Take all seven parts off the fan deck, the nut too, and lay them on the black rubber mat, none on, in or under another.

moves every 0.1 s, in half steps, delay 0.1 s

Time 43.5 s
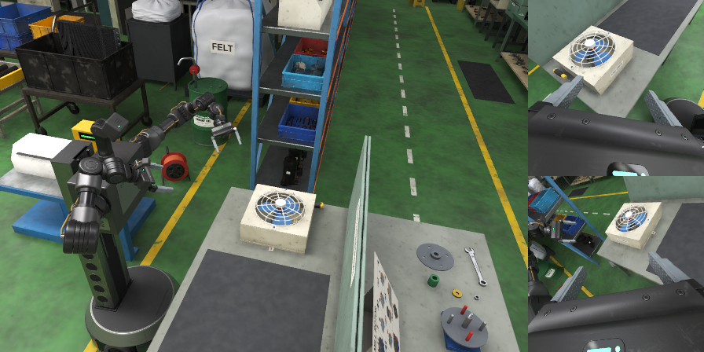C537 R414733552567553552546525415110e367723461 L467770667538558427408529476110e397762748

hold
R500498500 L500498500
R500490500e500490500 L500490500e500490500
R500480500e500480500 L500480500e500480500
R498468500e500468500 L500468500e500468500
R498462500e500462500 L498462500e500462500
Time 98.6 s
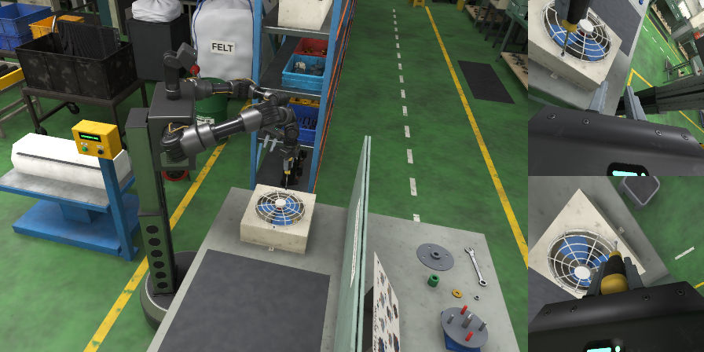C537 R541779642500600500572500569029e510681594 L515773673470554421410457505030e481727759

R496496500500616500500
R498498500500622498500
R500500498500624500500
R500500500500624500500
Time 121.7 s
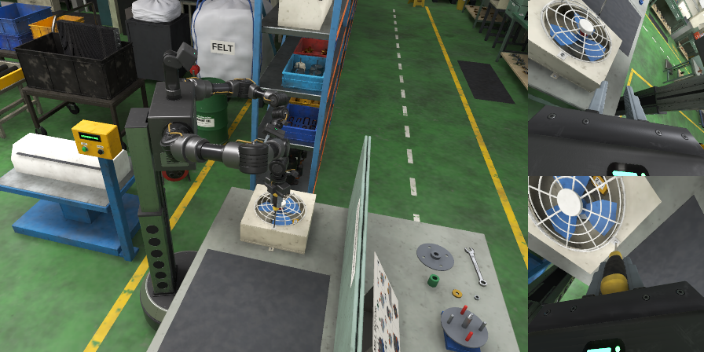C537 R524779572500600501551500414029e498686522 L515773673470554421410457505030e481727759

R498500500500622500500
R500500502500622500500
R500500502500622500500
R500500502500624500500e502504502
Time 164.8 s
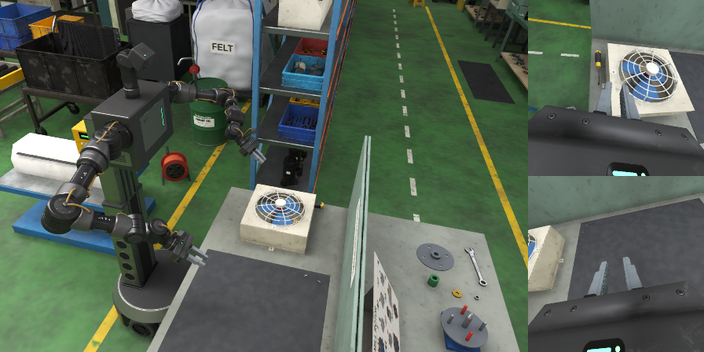C537 R449783490581557485481500402026e342714478 L508780653573557462453500412016e461739748

R514504502 L508506503 B496500490
B505500487
R512504501 L510506503 B511500474
R500502498 L502500496 B517500459
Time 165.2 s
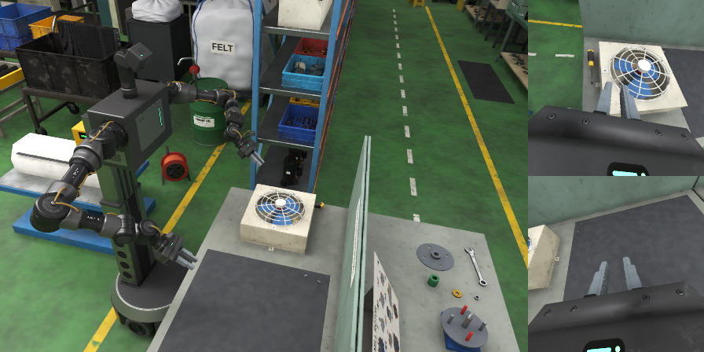C537 R444784485579557480476500403026e336714479 L512781645570558457448500415016e466739743

R493500493 B521499447
R493502493 L497498492 B524499437
B527499429
L502502498 B530498425
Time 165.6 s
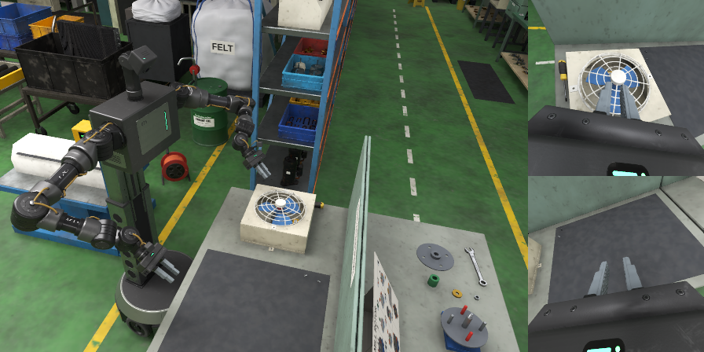C537 R425784468575557468461500408026e317714480 L518781615562557447435500424016e491739718

R502500500 B531498421
B531498420
B530498423
B529498426
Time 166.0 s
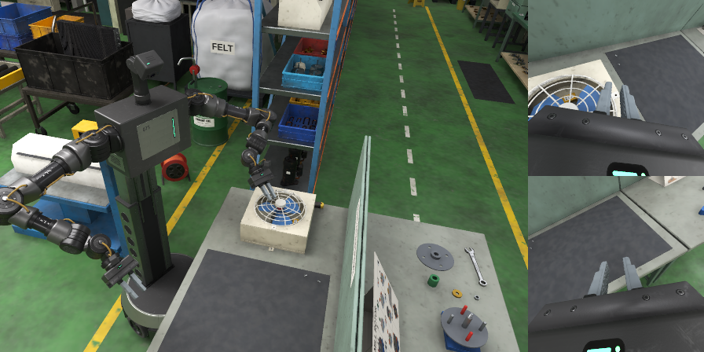C537 R397784451566557452441500419026e294714487 L520781573549558434420500440016e516739679

B526498433
B522499444
B518499456
R502496504 L501498506 B513499467
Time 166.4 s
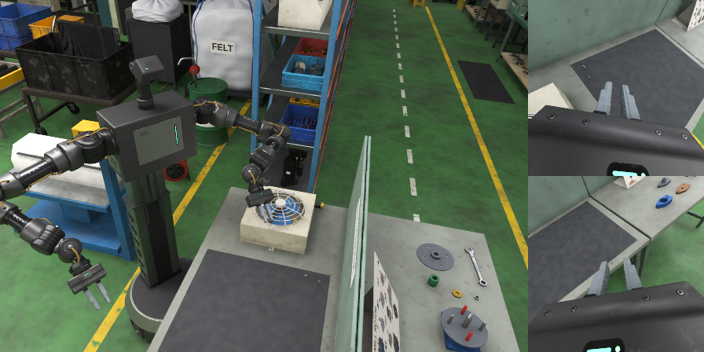C537 R372784441556557440427500431026e277714495 L515781539536558427410500456016e530739647

B508500480
R502498502
R504498502 L499498506
hold
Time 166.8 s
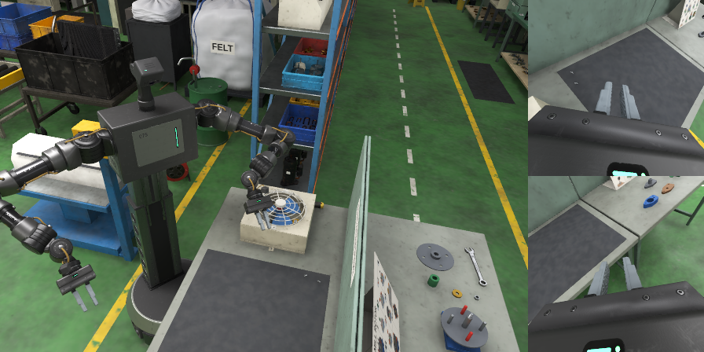C537 R369784441555557439426500433026e275714497 L514781536534558426409500458016e532739640

hold
hold
L500500498
hold
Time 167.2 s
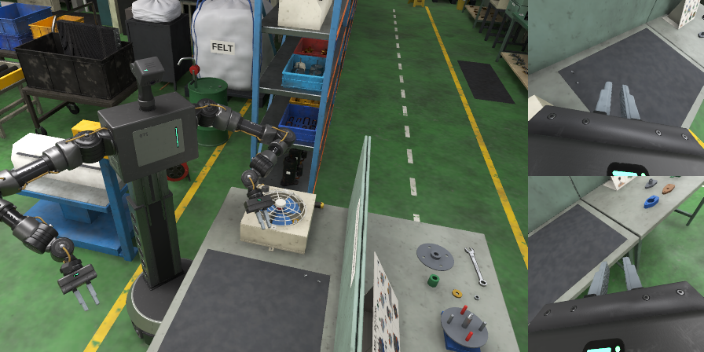C537 R369784441555557439426500433026e275714497 L514781536535558426409500458016e532739641

hold
hold
L505516523500500500540
L513536546500502500540
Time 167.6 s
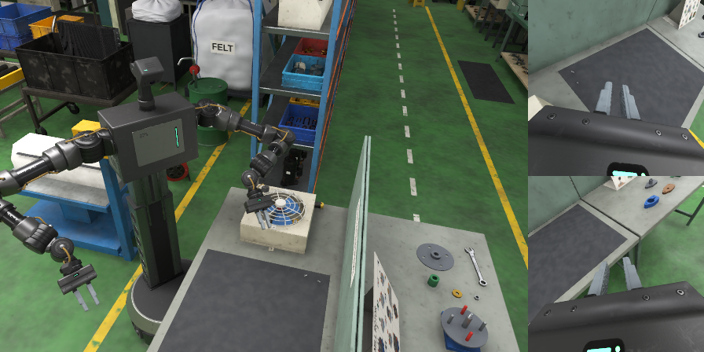C537 R369784441555557439426500433026e275714497 L514782537535557426409500458016e532739643

L519552577500502500540
L525550596500502500540
L529540610498502500533
L533526613498504500500
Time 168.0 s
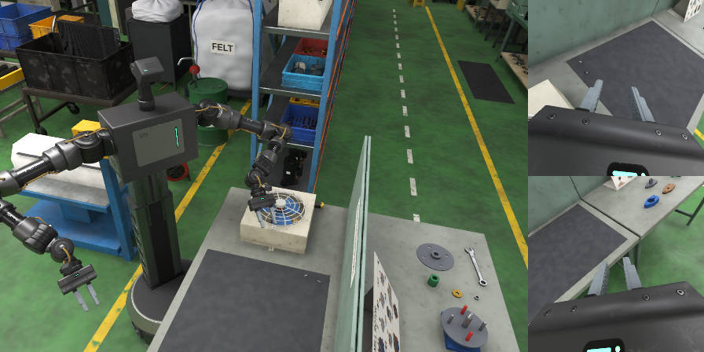C537 R369784441555557439426500433026e275714497 L519791554533558426409500459062e529741665

L533514615
L531508614
L529506614500502500500
L530506616500504500500
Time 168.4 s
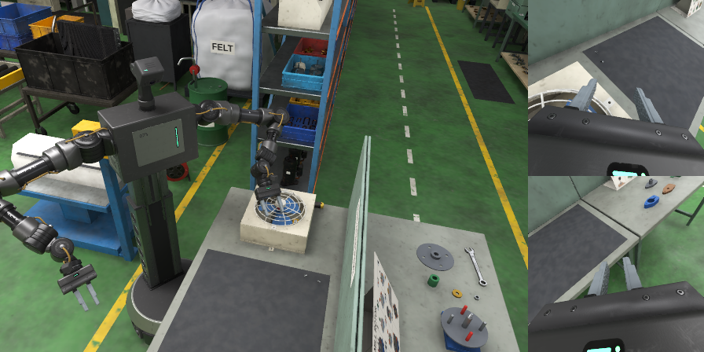C537 R369784441555557439426500433026e275714497 L526794581532558425408500461066e525729688

L533506615
L533506613500502500500
L527504596500502500500
L521502575
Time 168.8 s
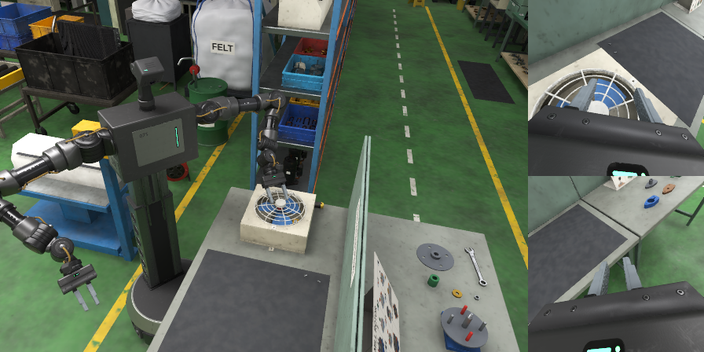C537 R369784441555557439426500433026e275714497 L532795600531558424407500462066e520713700

L511502544
L504502517
hold
hold
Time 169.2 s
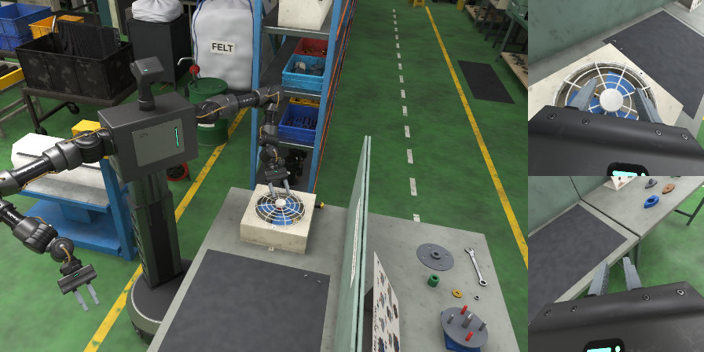C537 R369784441555557439426500433026e275714497 L533795605530558424407500463066e519709702

hold
L500510500
L500522500
L500538502
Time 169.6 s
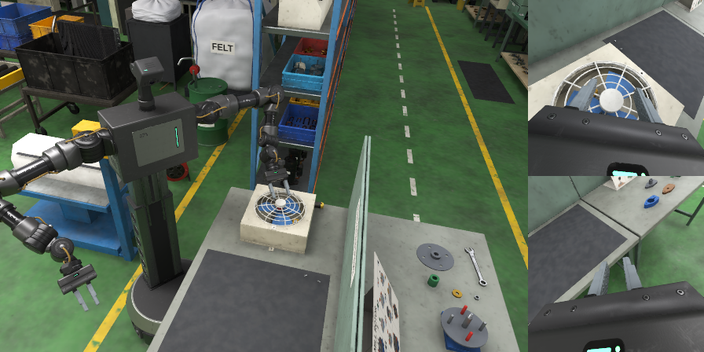C537 R369784441555557439426500433026e275714497 L533797605530558424407500463066e519711701

L500546502
L500542500
L500530500
L500516502
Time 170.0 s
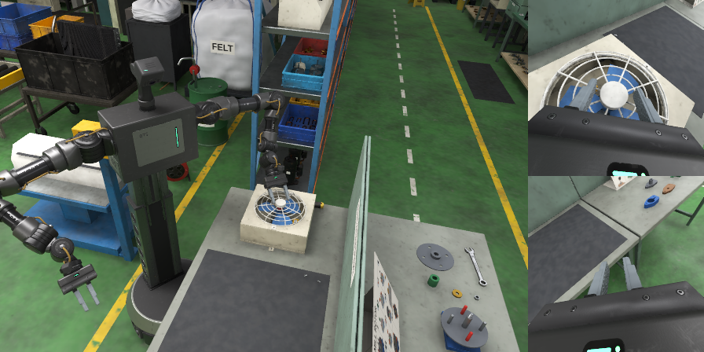C537 R369784441555557439426500433026e275714497 L533805605530558424407500463066e520717699

hold
hold
hold
L500500498500500500460
L500500498500500500460
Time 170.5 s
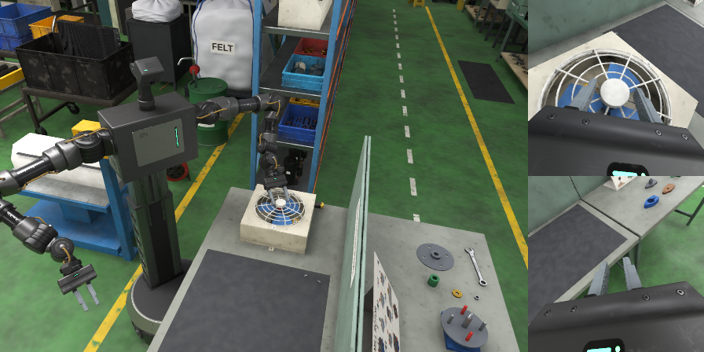C537 R369784441555557439426500433026e275714497 L533806606530558424407500463066e520718699

L500500500500500500460
L500498500500500500460
L500498500500500500460
L500498500500500500490
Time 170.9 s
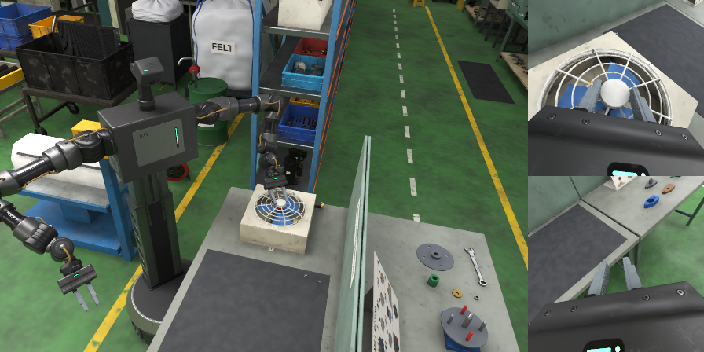C537 R369784441555557439426500433026e275714497 L533806605530558424407500463050e520718699

L500498500500500500490
L500498500500500500490
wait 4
L498472500
L499446494
